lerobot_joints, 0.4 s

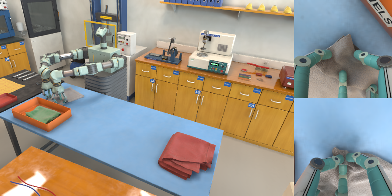R joints 90 30 -92 77 -124 106 26, 588 -187 20, 1 0 -100, -98 20 -1, 6, tips 0 -5 145, 11 8 146, -13 7 145. L joints 96 -5 -107 50 -103 95 7, 591 -54 22, 0 -1 -100, 95 -30 0, 52, tips 0 34 147, 29 -17 147, -29 -17 146. Torso joints 248. Base. Camera 1616 1232 940, -79 -36 -50, -45 89 5
{"right_j1.pos": 89.8, "right_j2.pos": 29.6, "right_j3.pos": -92.3, "right_j4.pos": 77.3, "right_j5.pos": -123.6, "right_j6.pos": 105.7, "right_j7.pos": 25.9, "right_grip.pos": 4, "right_thumb_x.pos": 0.0, "right_thumb_y.pos": -5.2, "right_thumb_z.pos": 144.6, "right_index_x.pos": 10.7, "right_index_y.pos": 8.5, "right_index_z.pos": 146.3, "right_middle_x.pos": -12.7, "right_middle_y.pos": 7.1, "right_middle_z.pos": 145.0, "left_j1.pos": 95.8, "left_j2.pos": -5.5, "left_j3.pos": -107.3, "left_j4.pos": 50.4, "left_j5.pos": -102.6, "left_j6.pos": 95.3, "left_j7.pos": 7.1, "left_grip.pos": 36, "left_thumb_x.pos": 0.0, "left_thumb_y.pos": 33.7, "left_thumb_z.pos": 146.5, "left_index_x.pos": 29.4, "left_index_y.pos": -17.2, "left_index_z.pos": 146.8, "left_middle_x.pos": -29.0, "left_middle_y.pos": -17.1, "left_middle_z.pos": 146.5, "t1.pos": 247.8, "forward.pos": 0.0, "left.pos": 0.0, "turn_left.pos": 0.0}

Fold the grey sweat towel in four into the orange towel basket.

{"right_j1.pos": 89.8, "right_j2.pos": 29.7, "right_j3.pos": -92.4, "right_j4.pos": 77.3, "right_j5.pos": -123.6, "right_j6.pos": 105.6, "right_j7.pos": 26.0, "right_grip.pos": 26, "right_thumb_x.pos": 0.0, "right_thumb_y.pos": 22.6, "right_thumb_z.pos": 123.1, "right_index_x.pos": -25.8, "right_index_y.pos": -14.7, "right_index_z.pos": 110.4, "right_middle_x.pos": 22.6, "right_middle_y.pos": -13.4, "right_middle_z.pos": 112.9, "left_j1.pos": 96.7, "left_j2.pos": -5.9, "left_j3.pos": -107.6, "left_j4.pos": 49.8, "left_j5.pos": -102.3, "left_j6.pos": 96.6, "left_j7.pos": 6.3, "left_grip.pos": 40, "left_thumb_x.pos": 0.0, "left_thumb_y.pos": 35.2, "left_thumb_z.pos": 146.5, "left_index_x.pos": 31.5, "left_index_y.pos": -18.3, "left_index_z.pos": 146.9, "left_middle_x.pos": -32.1, "left_middle_y.pos": -18.0, "left_middle_z.pos": 147.7, "t1.pos": 247.6, "forward.pos": 0.0, "left.pos": -0.1, "turn_left.pos": 0.0}
